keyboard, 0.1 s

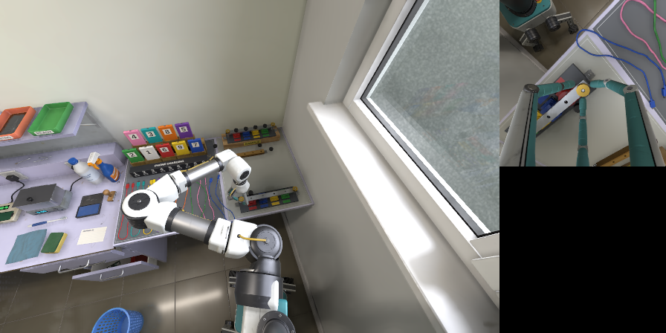R -41 930 413, 0 100 0, -49 0 87, 36, tips 0 -25 200, 21 12 200, -21 12 200. Base. Head -84 56. Camera 997, 0 83 55, 100 0 0

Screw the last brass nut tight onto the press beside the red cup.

> q12 x1
